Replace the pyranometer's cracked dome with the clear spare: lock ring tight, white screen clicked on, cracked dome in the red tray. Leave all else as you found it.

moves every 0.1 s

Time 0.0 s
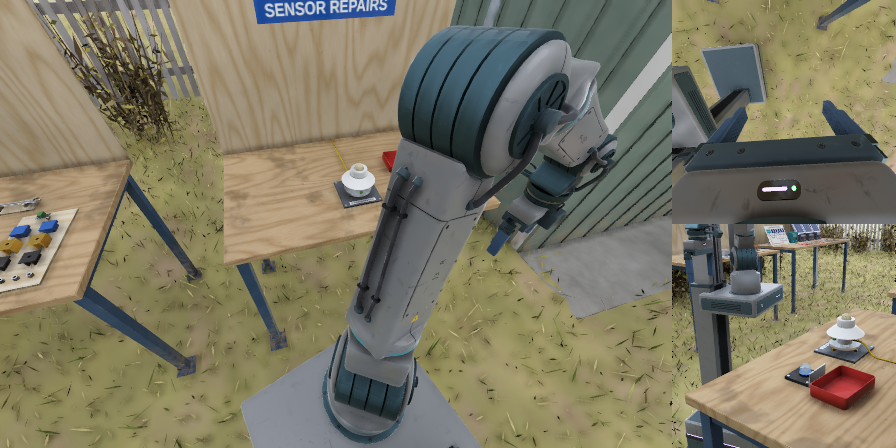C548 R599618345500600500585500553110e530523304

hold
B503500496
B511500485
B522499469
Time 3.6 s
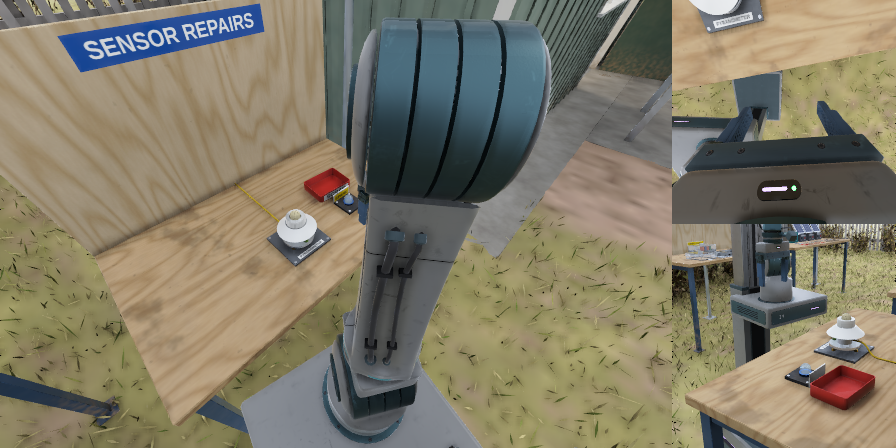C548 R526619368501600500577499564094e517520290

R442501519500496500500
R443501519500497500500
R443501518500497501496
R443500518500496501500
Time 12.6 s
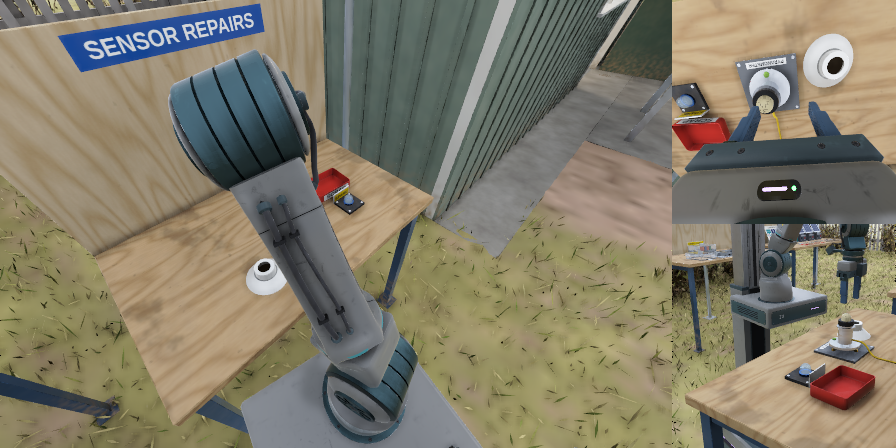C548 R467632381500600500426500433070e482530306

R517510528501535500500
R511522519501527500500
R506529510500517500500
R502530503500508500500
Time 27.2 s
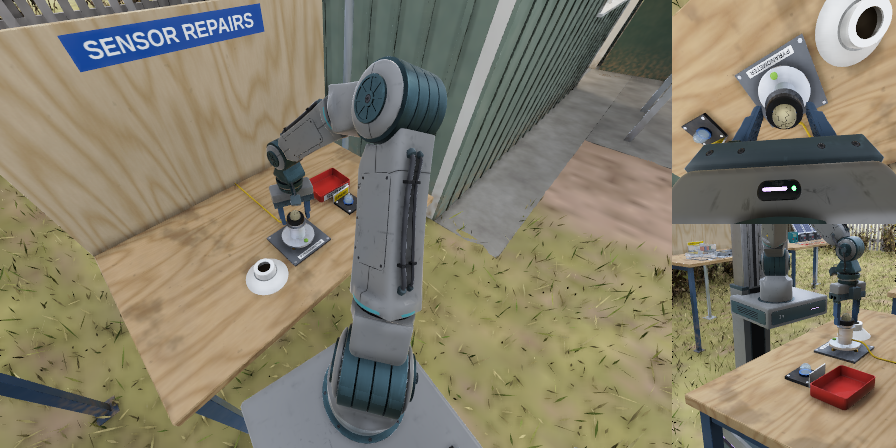C548 R472648389500600501407501463062e522539337

hold
R500500500500508500500
R500500500500520500500
R500500500500535500500
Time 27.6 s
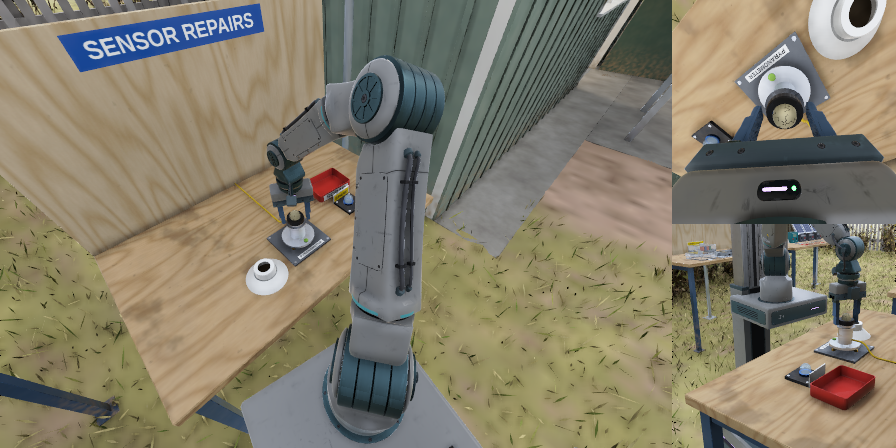C548 R472648389500600501402500480062e521539337

R500500500500549500500
R500500500499557500500
R500500500500560500500
R500500500500560500500
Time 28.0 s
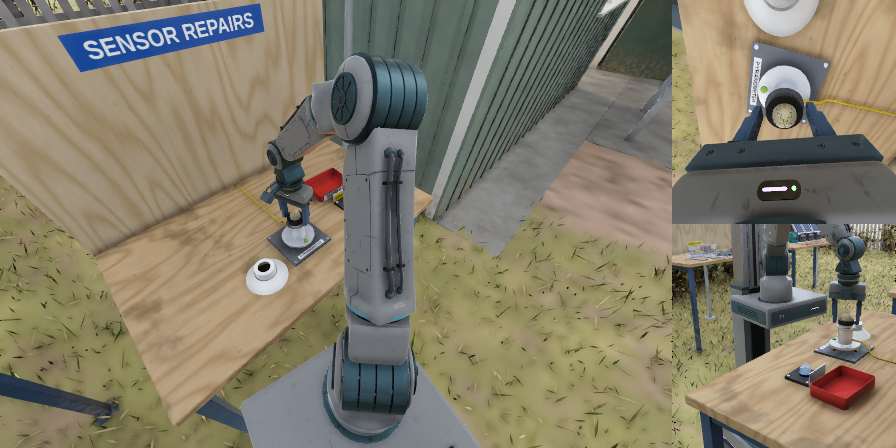C548 R472648389500600501416500554062e515537334

R500499500500561500500
R500500500500561500500
R500500500500561500500
R500500499500560500500
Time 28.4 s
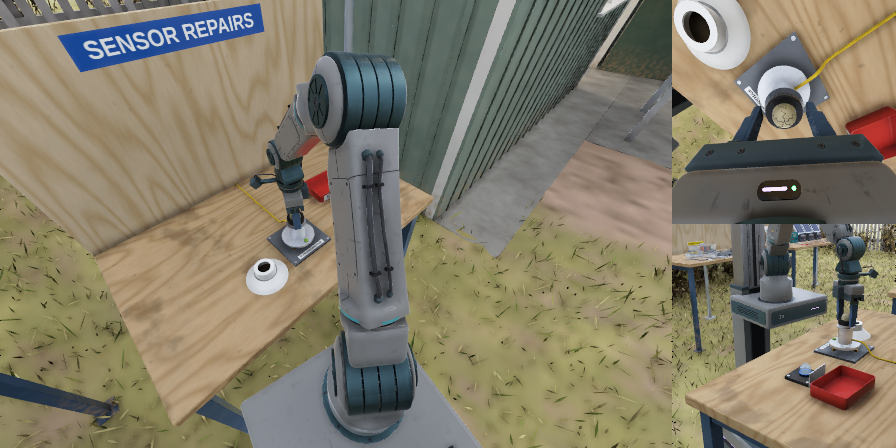C548 R472648389500600501474499597062e508535331

R500500500500560500500
R500500500500560500500
R500500500500561500500
R500499500500561500500
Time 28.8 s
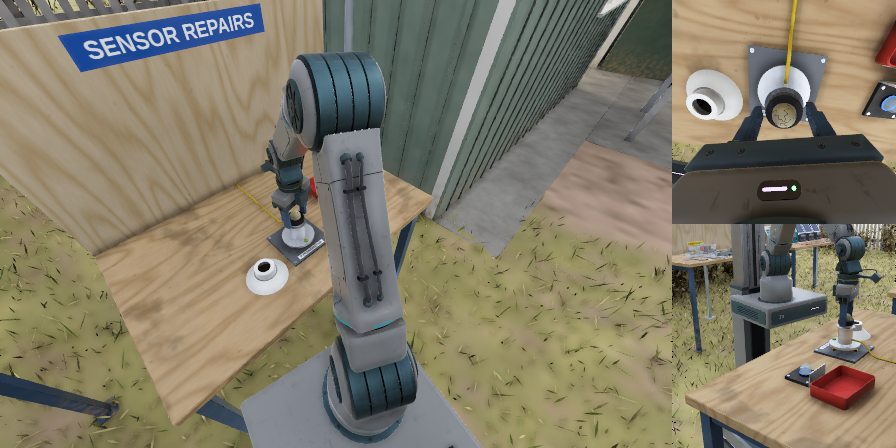C548 R472648389500600501563499578062e502534328

R500500500500560500500
R500500500500560500500
R500500500500560500500
R500500500500561500500
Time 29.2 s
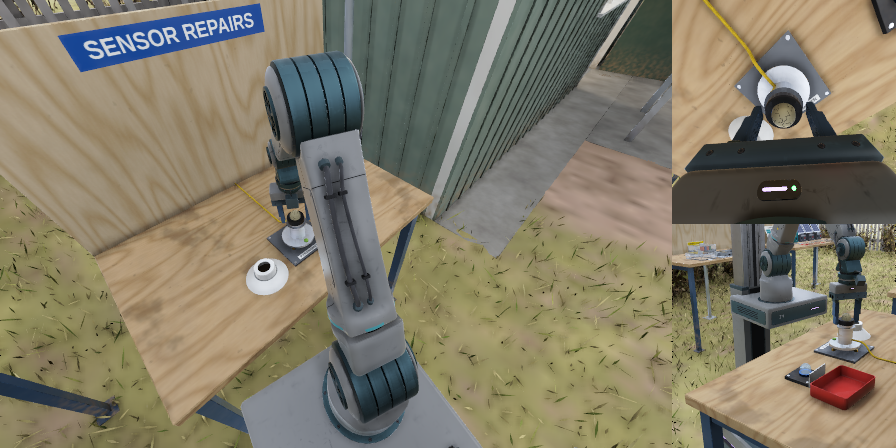C548 R472648389501600501599499516062e496534325

R500500500500561500500
R501500500500561500500
R501499500500560500500
R500500500500560500500
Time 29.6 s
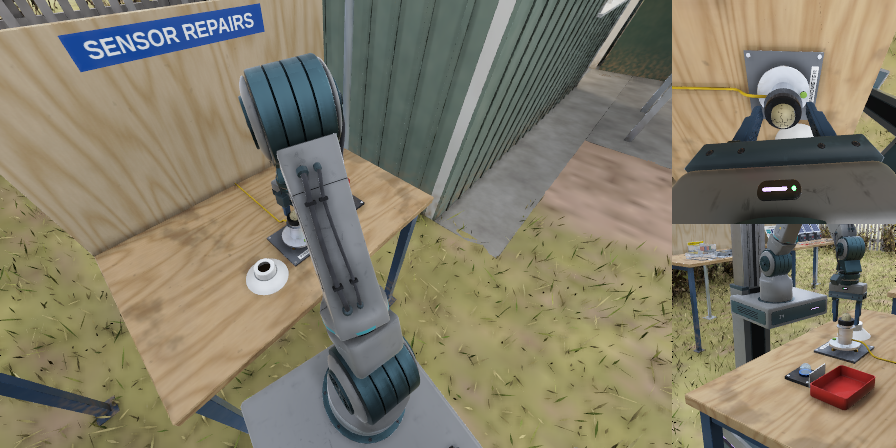C548 R472648389501600501571500430062e490534323

R500500500500560500500
R500500500501561500500
R500500500501561500500
R500500500500561500500
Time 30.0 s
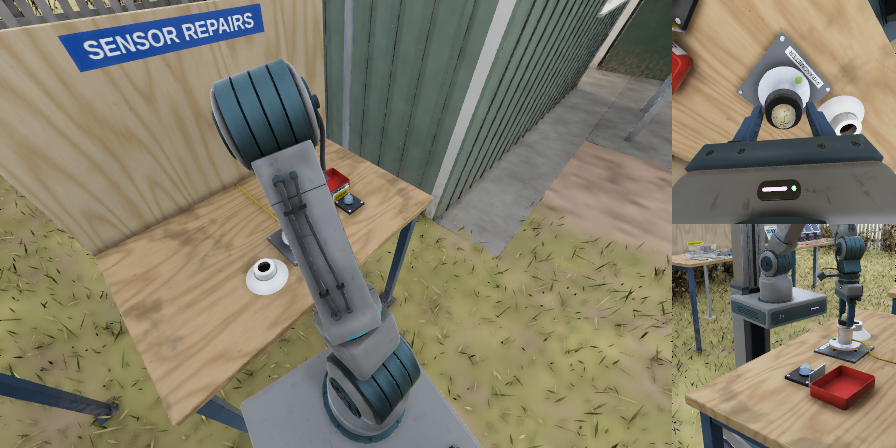C548 R472648389500600501495501400062e484535321

R500500500500560500500
R500500500500560500500e486504495
R500500500501560500500
R500500500501555500500
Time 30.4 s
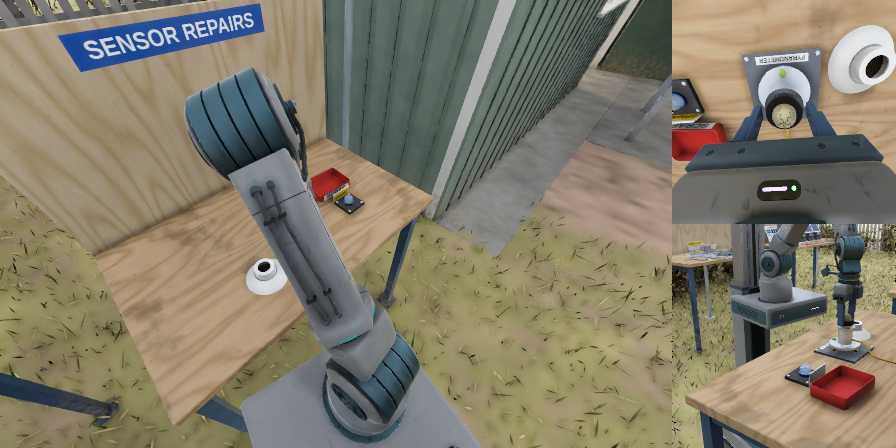C548 R472648389500600501423501436062e478537319

R500500500500546500500
R500500500500531500500
R501500501500515500500
hold
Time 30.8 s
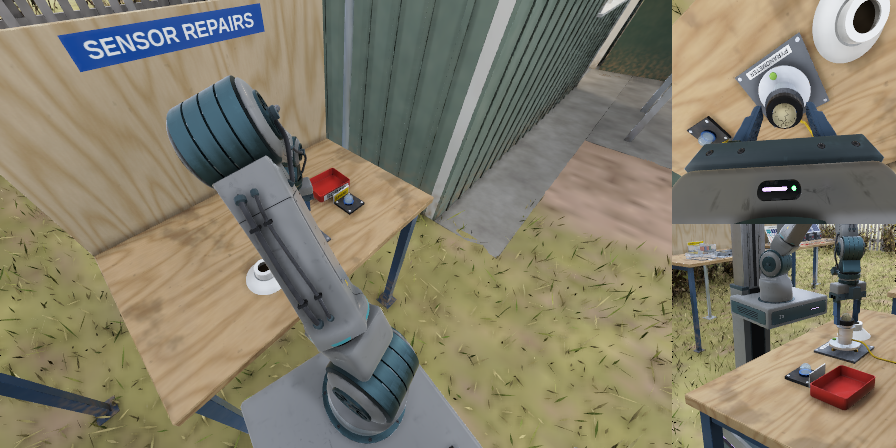C548 R472648389500600501405501468062e473539317

hold
R500500500
R500500500500499500474
hold
R501500500500500500500
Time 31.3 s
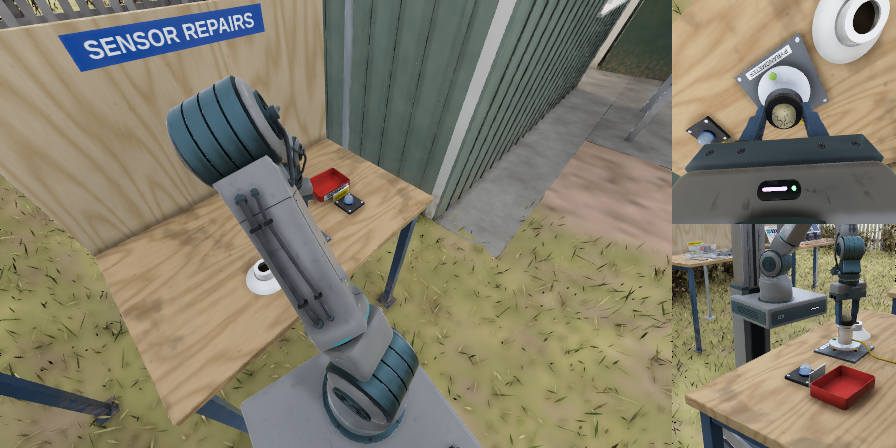C548 R472648389500600501405501468050e473539317

hold
R501500500500498500500
R501500500500487500500
R501500500500473500500
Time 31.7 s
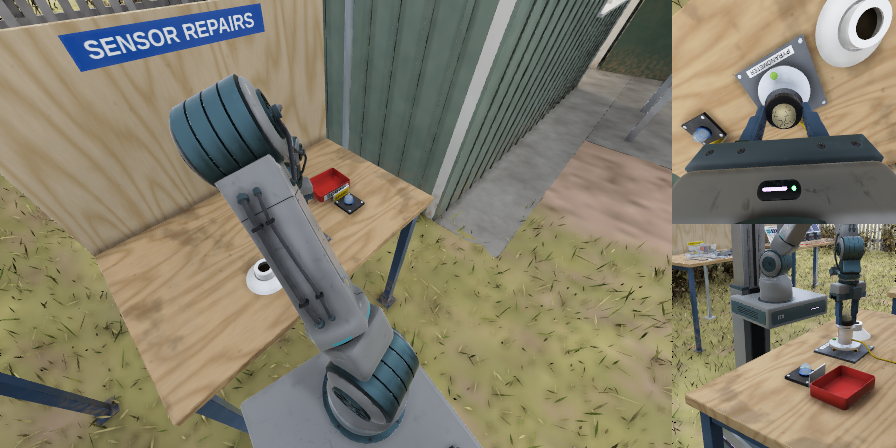C548 R472648389500600501409501458050e474538317

R501500500500457500500
R501500500500446500500
R501500500500440500500
R501500500500439500500
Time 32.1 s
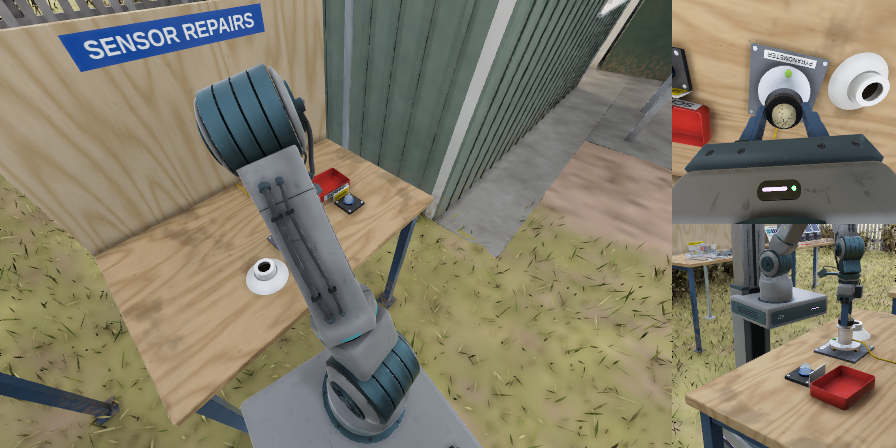C548 R472648389500600501461501408050e480536319

R500500500500439499500
R500500500500439499500
R500500500500439500500
R501500500500439500500
